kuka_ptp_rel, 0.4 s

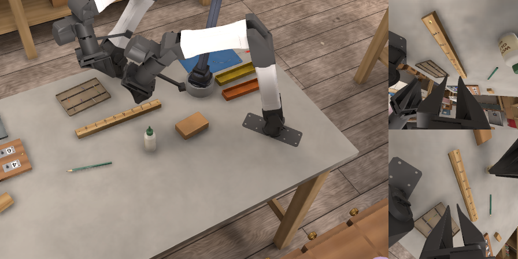R joints -27 -40 140 76 60 18, 172 -247 108, 28 42 -86, 62 61 50, 16. L joints 67 17 90 39 89 0, 232 -115 114, 20 -52 -83, 92 38 -2, 24. Camera 1038 384 1178, -57 -21 -79, -42 91 6

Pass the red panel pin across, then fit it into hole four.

END
